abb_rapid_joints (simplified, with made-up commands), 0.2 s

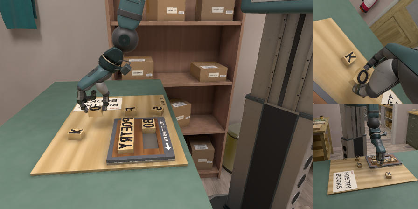R joints 30 70 94 -21 -9, 556 -279 89, -6 -7 -100, 92 -40 -2, 24, tips 15 19 125, 15 72 125, 6 44 67. Torso joints 931. Base. Camera 734 325 359, -52 -76 -39, -82 57 0
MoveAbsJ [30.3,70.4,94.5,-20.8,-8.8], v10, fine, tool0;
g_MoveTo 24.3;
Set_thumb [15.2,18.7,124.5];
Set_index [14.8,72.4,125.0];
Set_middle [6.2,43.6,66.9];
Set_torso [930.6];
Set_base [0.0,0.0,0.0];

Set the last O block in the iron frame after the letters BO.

MoveAbsJ [28.1,67.2,105.1,-26.4,-4.8], v300, fine, tool0;
g_MoveTo 9.2;
Set_thumb [14.9,22.8,123.4];
Set_index [15.3,68.7,124.4];
Set_middle [6.1,43.6,66.8];
Set_base [0.1,0.0,0.0];
